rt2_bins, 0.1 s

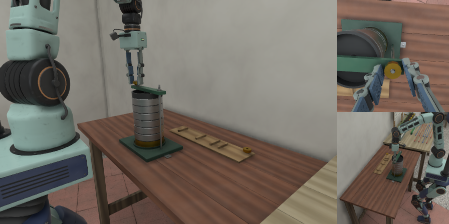R 402 208 271, 0 0 -100, -31 95 0, 37. Base. Camera -24 -561 373, 59 76 -27, 79 -62 -2

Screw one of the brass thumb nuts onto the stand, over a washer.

0 128 128 128 128 128 129 255 128 128 128
